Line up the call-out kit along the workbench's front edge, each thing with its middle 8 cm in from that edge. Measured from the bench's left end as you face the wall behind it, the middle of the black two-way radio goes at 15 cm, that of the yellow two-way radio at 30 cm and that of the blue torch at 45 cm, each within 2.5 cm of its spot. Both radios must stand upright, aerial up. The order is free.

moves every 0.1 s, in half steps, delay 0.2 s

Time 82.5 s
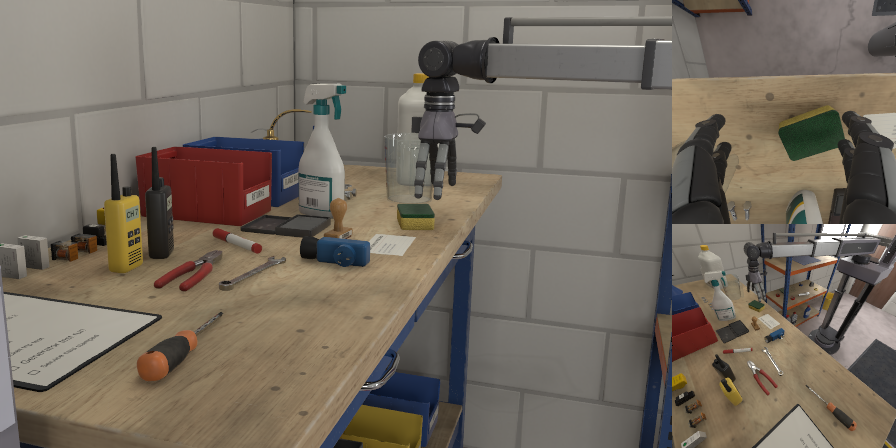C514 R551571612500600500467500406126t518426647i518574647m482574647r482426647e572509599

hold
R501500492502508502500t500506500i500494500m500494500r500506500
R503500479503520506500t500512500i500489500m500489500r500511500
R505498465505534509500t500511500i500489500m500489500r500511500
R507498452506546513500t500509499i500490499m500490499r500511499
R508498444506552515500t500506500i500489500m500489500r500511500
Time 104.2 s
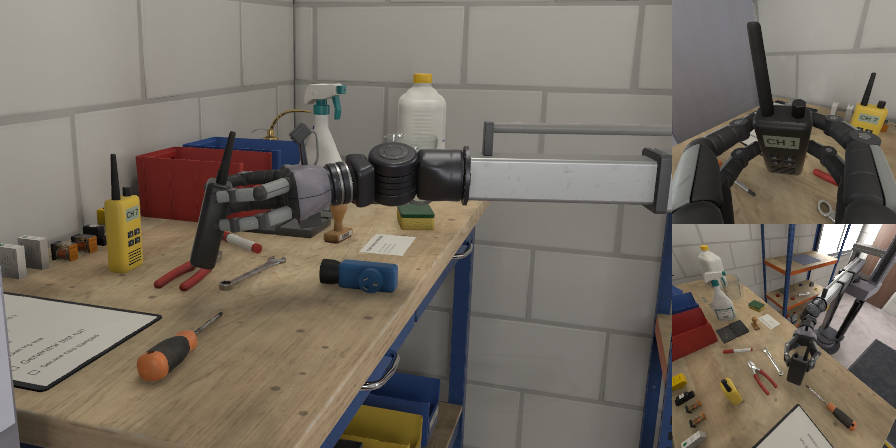C514 R465554487405513472471500596051t519466646i518533646m482532646r482466646e549546503

R551500406500490500500
R551500402500490500500
R549502402500490500500
R548508400501490496500
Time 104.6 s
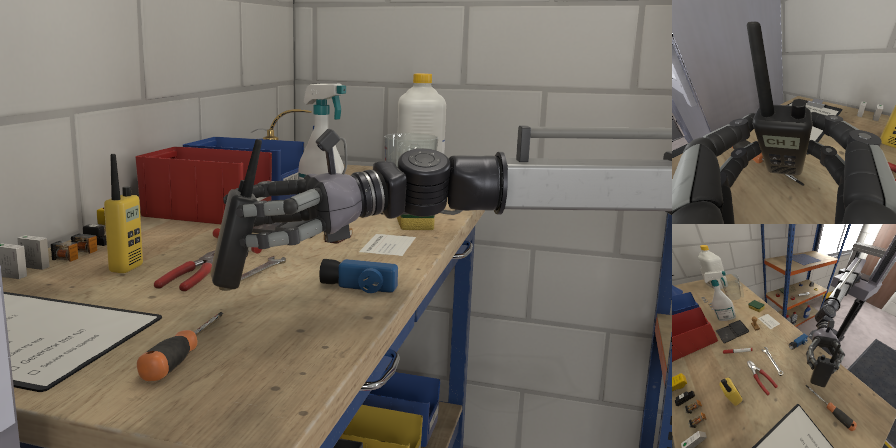C514 R476554466407513465464500593051t519466646i518533646m482532646r482466646e558546488

R546516400503490492500
R536528412504490487500
R525538422508492483500
R510542444509494480500
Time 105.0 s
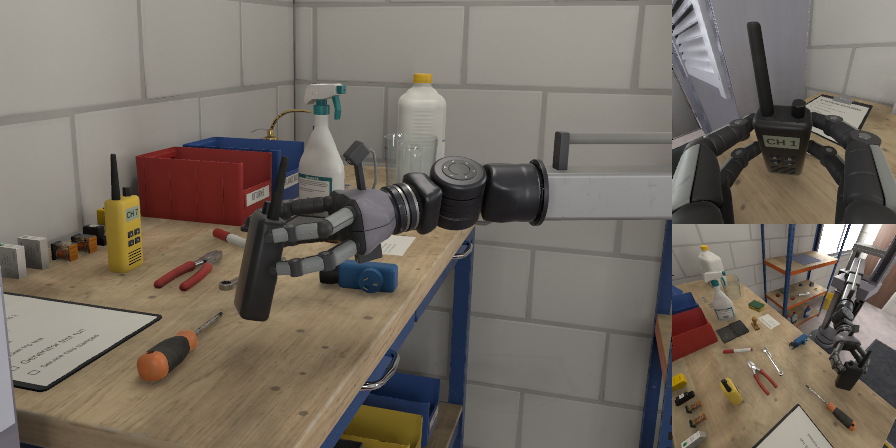C514 R485558446411519459458500591051t519466646i518533646m482532646r482466646e565546473

R501542464509496480500
R494534485508498485500
R495522493505500489500
R497512496503500493500
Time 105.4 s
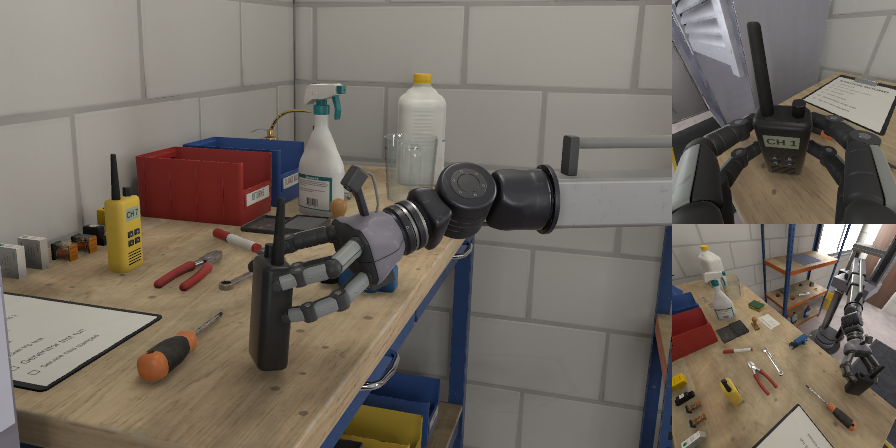C514 R486566437415533458456500590051t519466646i518533646m482532646r482466646e563546466

hold
hold
hold
hold
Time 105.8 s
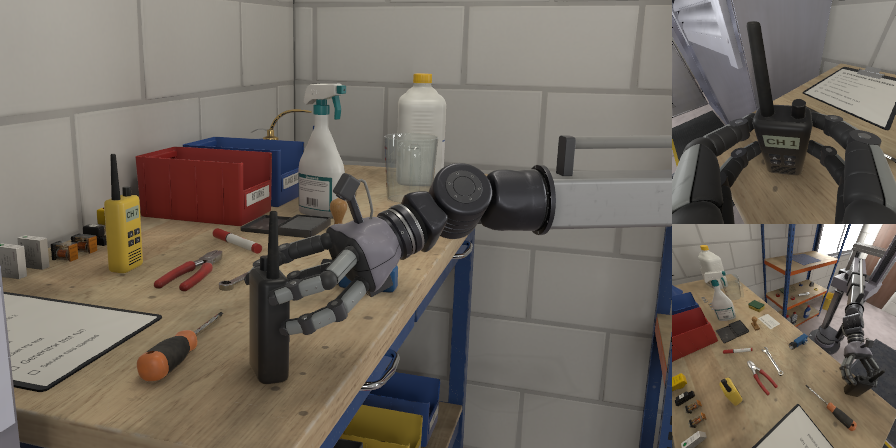C514 R486568437416535458456500590052t519465646i518534646m482533646r482465646e562546465

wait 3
Rt500524493i500464488m500465488r500536488
Rt500510498i500484497m500484497r500516497
Rt500499500i500500501m500500501r500500501
Rt500499500i500501500m500501500r500499500
Rt500499500i500501500m500501500r500499500
R502500502t500499499i500502499m500502499r500499499
R518498510t500497500i500504500m500505500r500497500
R537496519500500502500t500490500i500510500m500511500r500490500
R548494523t500485500i500515500m500515500r500486500
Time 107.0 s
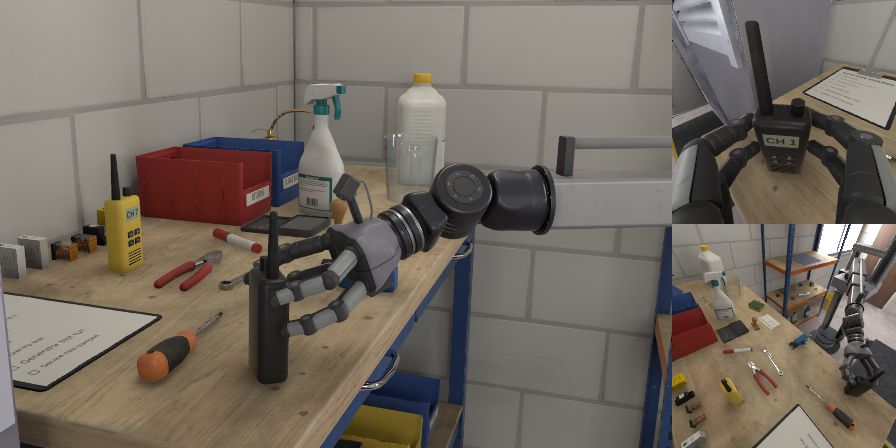C514 R486568437416535458456500590058t519463646i518536646m482535646r482463646e563546466

R546496526498500502500t500488500m500513500r500488500
R534496527498502500500
R521498533498506500500
R505498550500512500500
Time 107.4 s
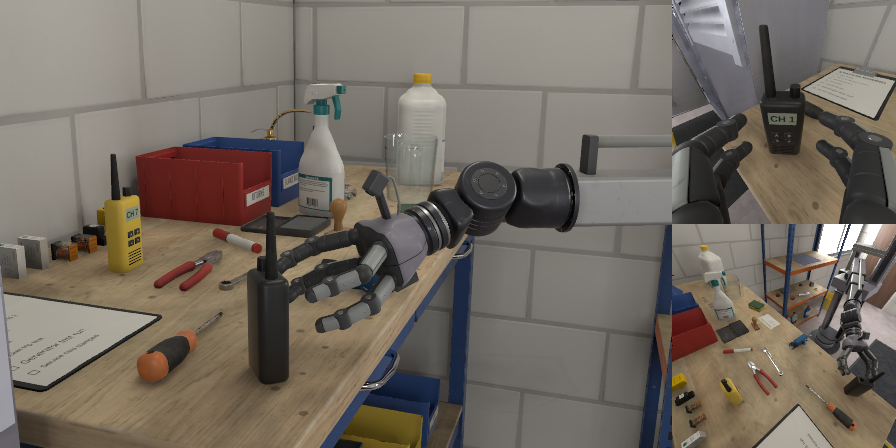C514 R496567442416534458456500590086t519448646i518550647m482550647r482450647e573546471

R491498568500518500500
R476500584500522500500
R465500592500524500500
R452500592500526500500
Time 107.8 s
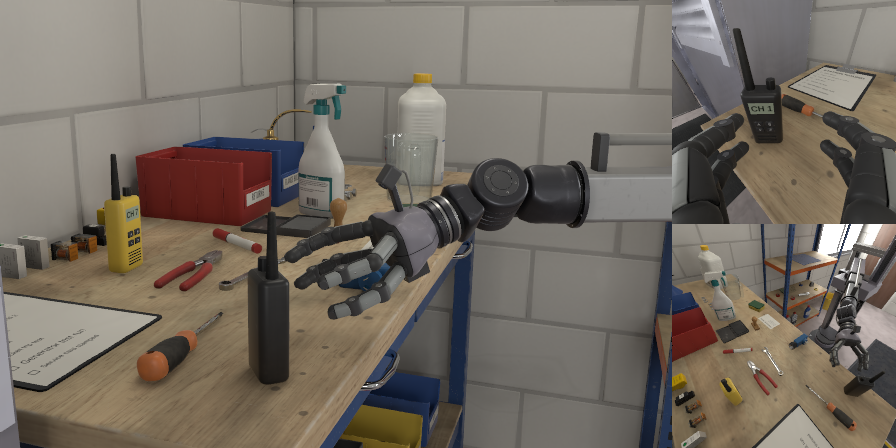C514 R496567454412533467465500594088t519448646i518551646m482552646r482449646e574546477

R444500587500524500500
R433498580500524500500
R428498575502522502500
R426498575502522502500
